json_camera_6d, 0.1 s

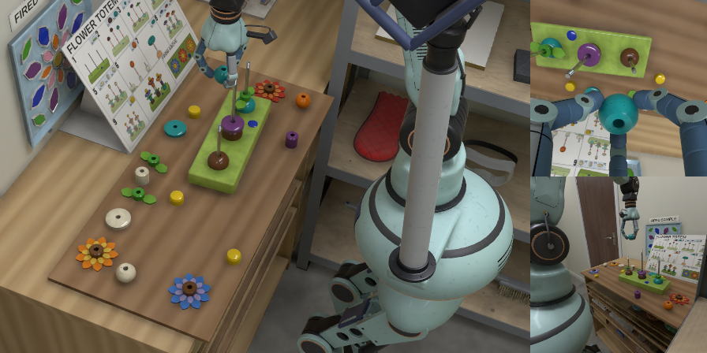R -87 -212 1640, -7 66 75, -64 54 -54, 34, tips 0 -25 146, 22 12 146, -22 12 146. Base. Camera 1378, 8 -67 -74
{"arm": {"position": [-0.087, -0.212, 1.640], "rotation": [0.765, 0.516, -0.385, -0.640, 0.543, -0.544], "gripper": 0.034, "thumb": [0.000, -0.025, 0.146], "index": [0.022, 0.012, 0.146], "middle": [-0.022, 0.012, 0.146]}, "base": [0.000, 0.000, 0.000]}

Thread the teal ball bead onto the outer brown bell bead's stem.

{"arm": {"position": [-0.092, -0.168, 1.654], "rotation": [0.766, 0.511, -0.390, -0.639, 0.538, -0.550], "gripper": 0.019, "thumb": [0.000, -0.018, 0.144], "index": [0.013, 0.007, 0.142], "middle": [-0.012, 0.007, 0.141]}, "base": [0.000, 0.000, 0.000]}
